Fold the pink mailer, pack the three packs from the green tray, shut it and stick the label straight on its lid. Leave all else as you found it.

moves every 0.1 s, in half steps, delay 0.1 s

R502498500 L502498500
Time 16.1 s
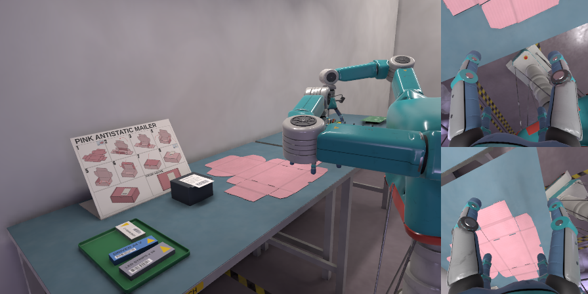C516 R620571577500600499465500406126t500427623i572500623m500572623r428500623e692512570 L577579478500600501535499594126t500573623i573500623m500427623r427500623e549541413

R502492500 L502492500
R502478498e502490502 L500478498e501466496
R502460498e503478507 L500462498e502442492
R502450498e502470509 L502448498e505434495
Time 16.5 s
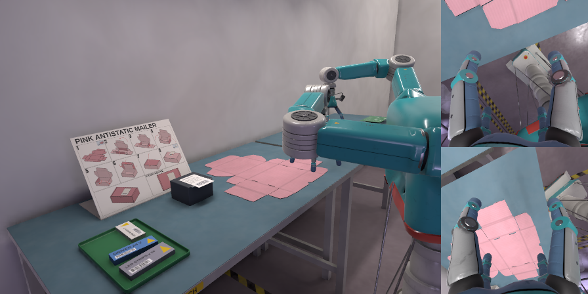C516 R620567577500600499465500406126t500427623i572500623m500572623r428500623e693510570 L577575478499600501535500594126t500573623i573500623m500427623r427500623e550535412

R502446500e500470508 L502444500e505434495
R500450500e501470506 L500452500e505442495
R500456498e501470506 L500456498e503448495
R500458498e501468506 L500458498e503448497
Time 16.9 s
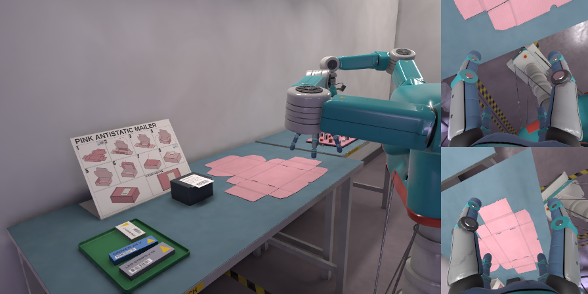C516 R620555577500600499465500406126t500427623i572500623m500572623r428500623e693503572 L577563478500600501535499594126t500573623i573500623m500427623r427500623e551521411

R500464500e501466504 L500464500e503450497
R502478500e499474504 L502478500e503464497
hold
R500498500
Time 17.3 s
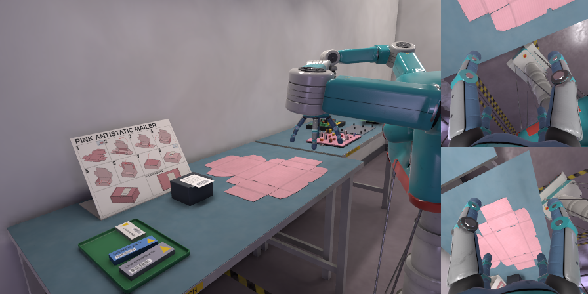C516 R620552577500600499465500406126t500427623i572500623m500572623r428500623e693498573 L577560478500600501535500594126t500573623i573500623m500427623r427500623e551514411

hold
hold
hold
B499500498
B497500492
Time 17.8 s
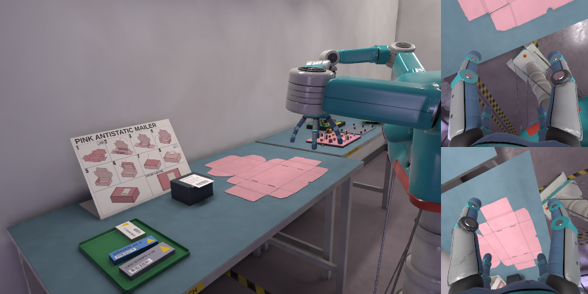C516 R620552577500600499465500406126t500427623i572500623m500572623r428500623e693498573 L578560478500600501535500594126t500573623i573500623m500427623r427500623e551514411

B494500481
B491500471
R509496498 B487499462
B484498453
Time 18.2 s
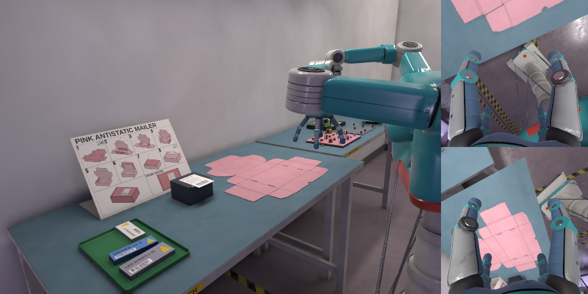C516 R634551577500600499459500409126t500427623i572500623m500572623r428500623e706498567 L584559481500600501542500591126t500573623i573500623m500427623r427500623e553514415

L502498500 B482497443
B479496433
R502498500 B477496422
B475495410
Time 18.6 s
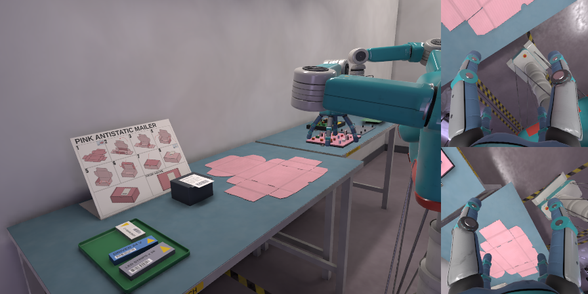C516 R657552574500600499449500414126t500427623i572500623m500572623r428500623e731497553 L596560485500600501552500585126t500573623i573500623m500427623r427500623e559514425

L502496500 B474494402
R502498500 B472493395
R502498498500502500500 B471492390
B471489391
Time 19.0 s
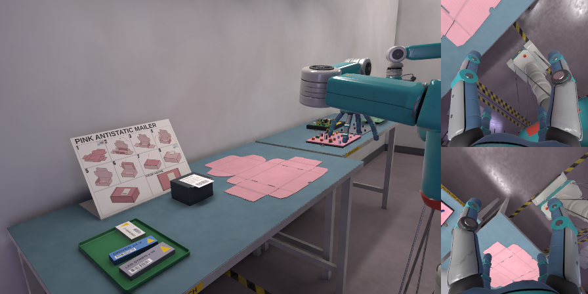C516 R701551562500600499429500430126t500427623i572500623m500572623r428500623e765497527 L620559490500600501571500570126t500573623i573500623m500427623r427500623e568514440

R500498500 L500498500 B470488391
B471486392
B473484396
B475482399
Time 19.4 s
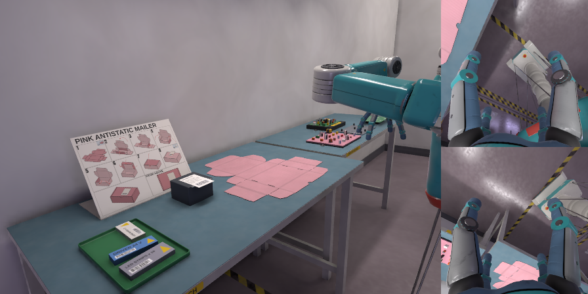C516 R735551544500600499416500445126t500427623i572500623m500572623r428500623e792496493 L641559490500600501584500555126t500573623i573500623m500427623r427500623e581514452

B477481402
L500498500 B480480409
R498496502 B484478417
B488477424
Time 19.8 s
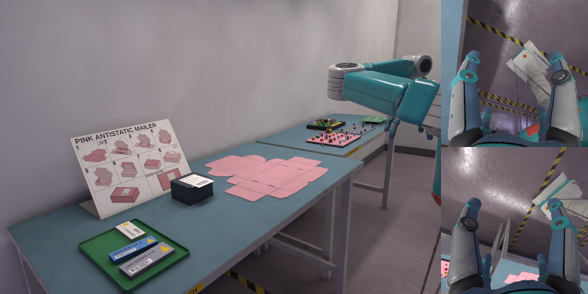C516 R765551519500600500407500464126t500427623i572500623m500572623r428500623e808497462 L662559486500600501593500536126t500573623i573500623m500427623r427500623e594514460

B491476432
B493476440
R498498500 B496475454
R498500502500498500500 L498498500 B500473468
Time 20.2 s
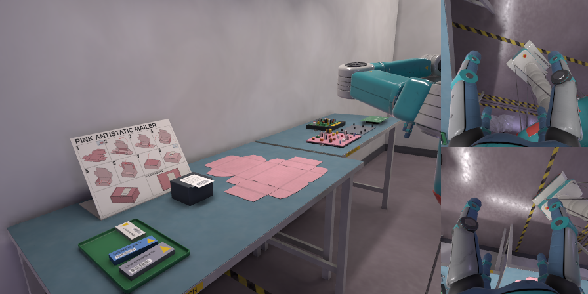C516 R778551505500600500403500476126t500427623i572500623m500572623r428500623e815497443 L672559484500600501597500525126t500573623i573500623m500427623r427500623e602514467

R499500504 B506473488
R499498504 B516472514
R497498505 L498498502 B527473545
L494500507 B537474567
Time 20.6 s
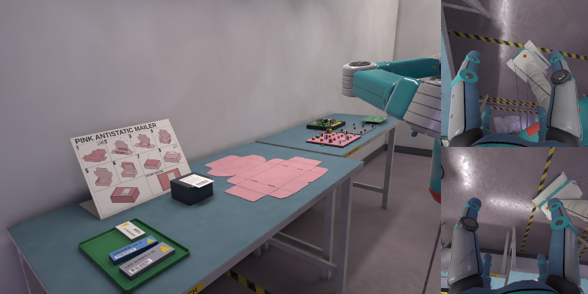C516 R782551504499600500402499479126t500427623i572500623m500572623r428500623e815498445 L675559487500600501598500520126t500573623i573500623m500427623r427500623e602514475

R494498507 B545476581
L500498500 B552479592
L498498502500498500500 B558482598
R495498503 B562485603
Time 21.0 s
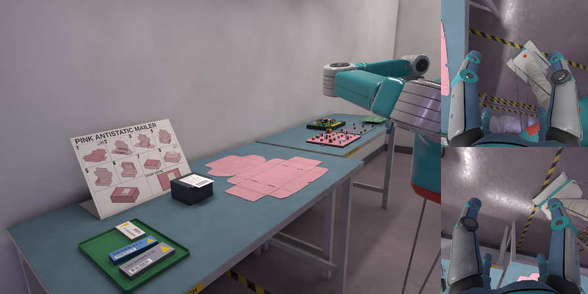C516 R759551538500600500407499464126t500427623i572500623m500572623r428500623e801499488 L657559505500600501594500535126t500573623i573500623m500427623r427500623e586514481

B563488606
B562491603
L501498496 B560495595
B555497588
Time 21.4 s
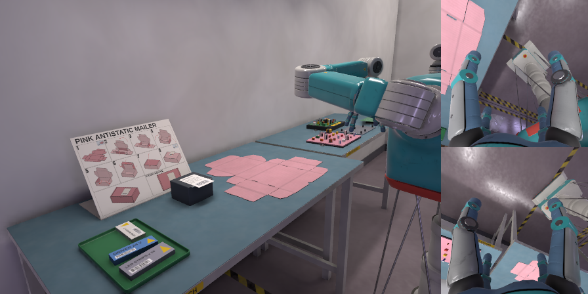C516 R716551582500600499418500442126t500427623i572500623m500572623r428500623e774500537 L625559524500600501582500558126t500573623i573500623m500427623r427500623e565514483

B548499577
R503496497 B538501560
R505496495 B527503541
B515505519
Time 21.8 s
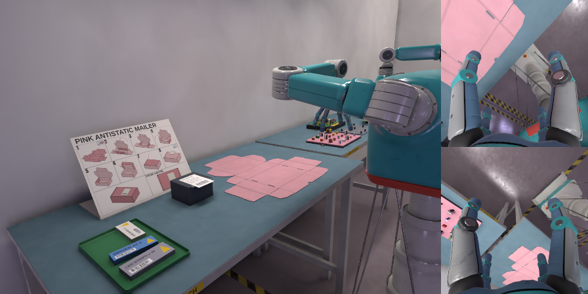C516 R683552602500600499429500429126t500427623i572500623m500572623r428500623e748499568 L603560530500600501570500571126t500573623i573500623m500427623r427500623e551514479

R508496493 L507494495500502500500
R510496494 L509494496
hold
hold
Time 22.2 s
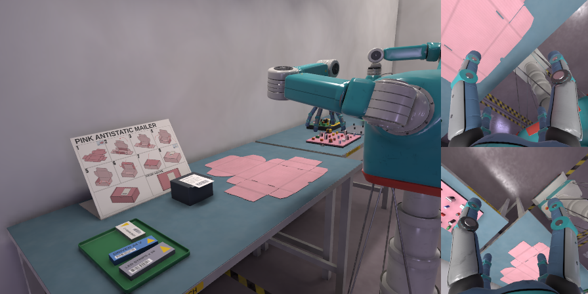C516 R682551603500600500430500428126t500427623i572500623m500572623r428500623e746498570 L602559530500600501570499571126t500573623i573500623m500427623r427500623e550514479

hold
hold
hold
hold
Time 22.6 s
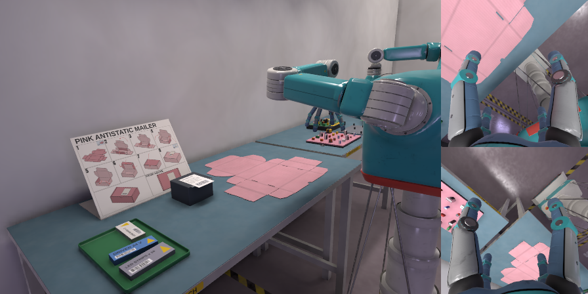C516 R682551603500600499430500429126t500427623i572500623m500572623r428500623e747498569 L602559530500600501571500571126t500573623i573500623m500427623r427500623e551514480

R500498500
R500498500t500502500i499500500m500499500r501500500 Lt500498500i498500500m500502500r502500500 B500500500
R478504497500502502500t500510500i490500500m500490500r510500500 L482502498502508500500t500490500i490500500m500510500r510500500
R447514499497506505500t500512500i488500500m500488500r512500500 L455510500506516501500t500488500i488500500m500512500r512500500
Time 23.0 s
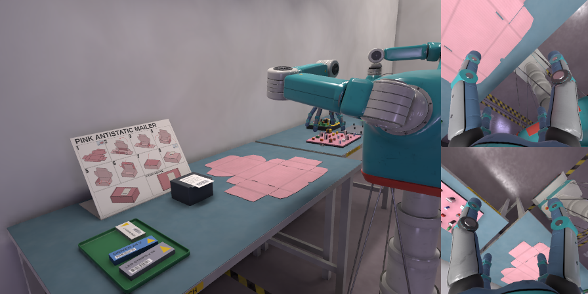C516 R681552603499600499429499429125t500431624i570500624m500570624r430500624e746501571 L601560530500600501572499569126t500569623i569500624m500431624r431500624e549514479

R418524500496510507500t500511500i489500500m500489500r511500500 L428516502507524504500t500489500i489500500m500511500r511500500
R400528500496512509500t500507499i490500499m500490499r510500499 L411518503509532504500t500492500i489500500m500511500r511500500
R384528499495512511500t500506500i489500500m500489500r511500500 L400520500511538505500t500494500i489500500m500511500r511500500
R371530498495512511500t500505500i489500500m500489500r511500500 L389522500513540505500t500495500i489500500m500511500r511500500
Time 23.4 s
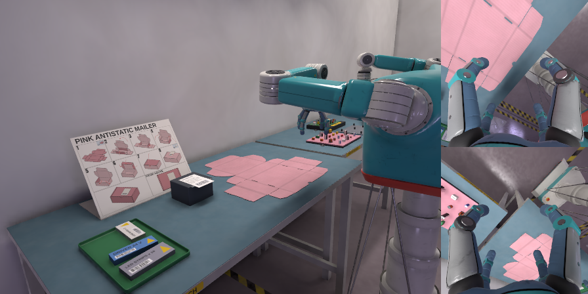C516 R663557603494600497425493435101t500442623i557500623m500557623r443500623e731523587 L585563531498600507584497554101t500558624i557500624m500443624r443500624e539518469

R363534498493514513500t500506500i488500500m500488500r512500500e386560542 L383524503513542505500t500495500i489500500m500511500r511500500
R359536498493516515500t500507500i489500500m500489500r511500500e389548529 L379524502515544505500t500494500i489500500m500511500r511500500
R357538499495516515500t500508500i489500500m500489500r511500500 L375526501515546505500t500492500i489500500m500511500r511500500
R355540499495516513500t500508500i488500500m500488500r512500500 L372528503515546505500t500491500i488500500m500512500r512500500
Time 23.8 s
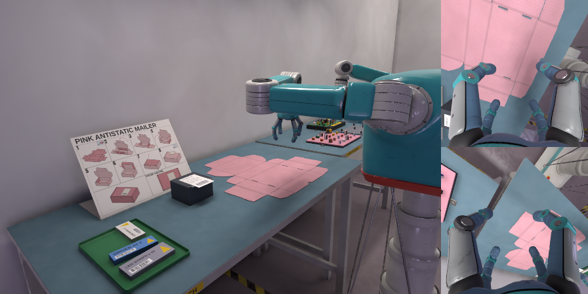C516 R632565603484598493419483444080t500450623i544500623m500544623r456500623e706535594 L559569533499598519597497524081t500551624i544500624m500456624r456500624e529523455

R359542500495514513500t500508500i488500500m500488500r512500500 L378528504515544505500t500491500i488500500m500512500r512500500
R365544499495514515500t500509500i487500500m500487500r513500500 L385530503515544507500t500491500i487500500m500513500r513500500
R377546500497514514500t500512500i487500500m500487500r513500500 L393532501513540507500t500488500i487500500m500513500r513500500
R387546500497512514500t500512500i494500500m500494500r506500500 L400534500511536505500t500487500i494500500m500506500r506500500
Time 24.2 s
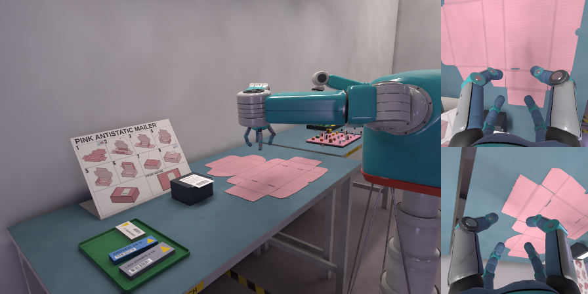C516 R597576602473596491415472455053t500462623i528500624m500528624r472500624e681542592 L529577534503595530599501488053t500538624i528500624m500472624r472500624e525529446

R402548501495510511500t500512500i494500500m500494500r506500500 L414534501511532505500t500487499i494500499m500506499r506500499
R418550500496510509500t500510499i498500499m500498499r502500499 L430536503509528506500t500494499i496500499m500504499r504500499
R441548499498508508500t500508497i484500494m500484494r516500494 L451538501507520504500t500492497i483500494m500517494r517500494
R463550500t500504500i498500500m500498500r502500500 L467540499505514503500t500496500i498500500m500502500r502500500
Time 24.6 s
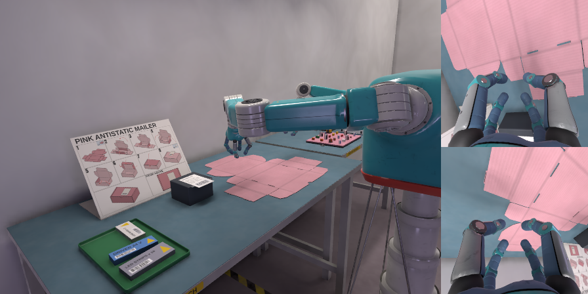C516 R578587602466594490414465462032t500476622i521500622m500521622r479500622e666547586 L513586535507593535595504469033t500526622i520500622m500480622r480500622e525535445

R484558500502502502500t500505498i492500497m500492497r508500497 L484548499
R496568501t500497501i505500502m500505502r495500502 L496562499i505500502m500495502r495500502
R502568500t500501500i499500500m500499500r501500500 L502566498t500501501i503500501m500497501r497500501
R502560498t500507498i491500496m500491496r509500496 L502562498t500499500
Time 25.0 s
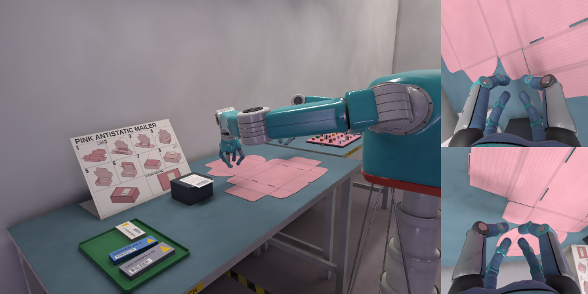C516 R576600602465593491415464462027t500477622i518500622m500518622r482500622e663553583 L511597535508593536594505466030t500523623i520500623m500480623r480500623e527542446

R502538498t500515494i481500490m500481490r519500490 L500540498
R502514498t500499501i506500502m500506502r494500502
Ri512500505m500512505r488500505 L502498500
hold
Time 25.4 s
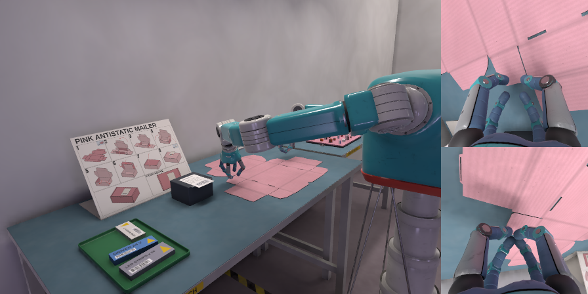C516 R576607602465593491415464462021t500481621i515500621m500515621r485500621e663555582 L511605535507593536594506466030t500522623i521500623m500479623r479500623e528545447

hold
hold
hold
R502492498 L503492497
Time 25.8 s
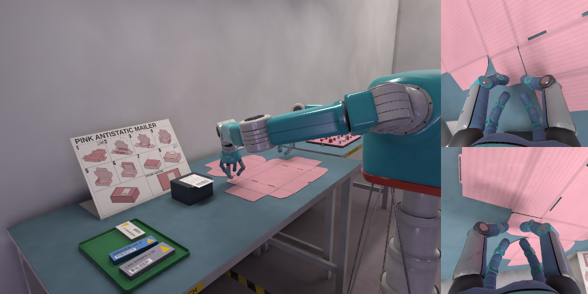C516 R576607602465593491415464462030t500478623i521500623m500521623r479500623e663555582 L511605535507593536594506466030t500522623i521500623m500479623r479500623e528545447

hold
hold
L500496498500502500500
hold
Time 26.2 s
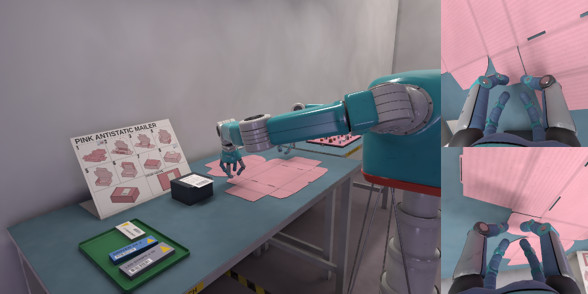C516 R576606602465593491415464462030t500478623i521500623m500521623r479500623e663555582 L511604535507593536594506466030t500522623i521500623m500479623r479500623e527545447

R500502498 L502504500
R499526494 L508528502
R498546489500502500500 L510548500
R498538491 L506540499
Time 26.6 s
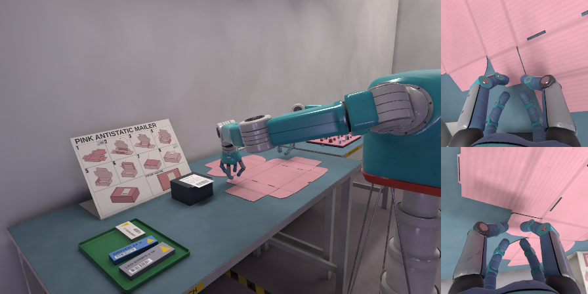C516 R576610602465593491414464462030t500478623i521500623m500521623r479500623e663558580 L512609535508593535594505465030t500522623i521500623m500479623r479500623e529548447

R499520496 L504520499
R504506491 L509506496
R511502480 L518500492
R526502467t500498501e540512515 L532498476r498500501
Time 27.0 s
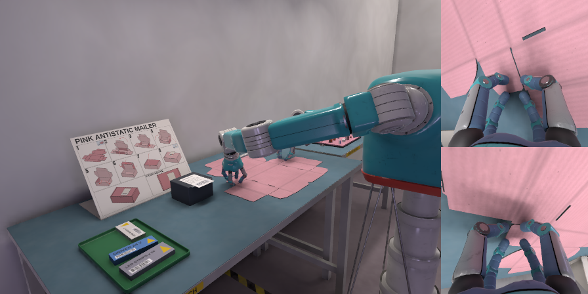C516 R576614599465593492414464463028t500480622i521500623m500521623r479500623e664560580 L514613535507593536594506465030t500522623i521500623m500479623r480500622e529549447

R544502457t500498502 L548498457
R560500442t500497502 L562498442r497500501
R566500435t500496503 L565500439498500498500r497500501
R555502445t500495502 L554498449r496500501
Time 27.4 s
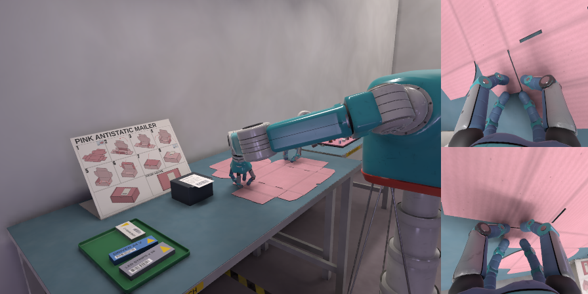C516 R587614588464593492414464463027t500481622i521500623m500521623r479500623e678563584 L525613524507593535594506465030t500522623i521500623m500479623r480500622e524548434

R541502462t500495502 L539498463
R522498484 L514494483
R505494505497504497500t500494502 L492492498498496498500r497500501
R494498517487518487500t500494502 L480496508488482489500r497500501
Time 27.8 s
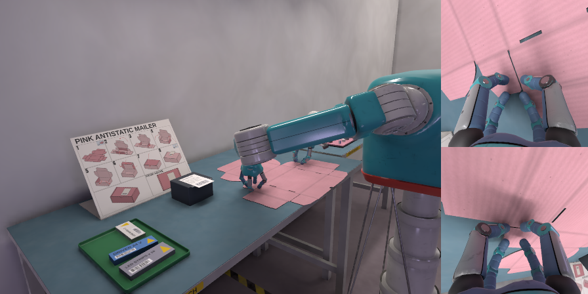C516 R592614584465593491414464463028t500480623i521500623m500521623r479500623e683564585 L529613519508593535594505466030t500522623i521500623m500479623r478500623e523548429

R491504521478534477500 L477502509478466479500r501500500
R491508521476544470500 L479506510471456473500
R494510517475544472500 L484506509473458476500
R498508510485526482500 L490504506485474486500
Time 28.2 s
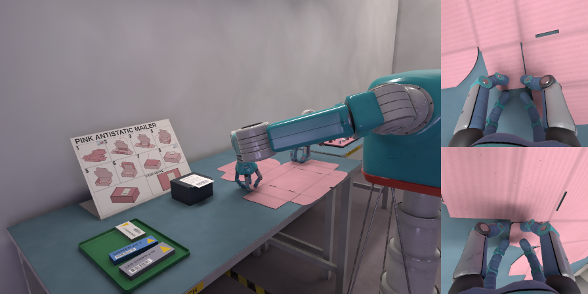C516 R590615588478596484403477492030t500478623i521500623m500521623r479500623e672562583 L525614520516596522599485492030t500522623i521500623m500479623r479500623e526548439

Rt500495502
R502506502 Lm500498501
Lr500500501
R498506500 L502502502
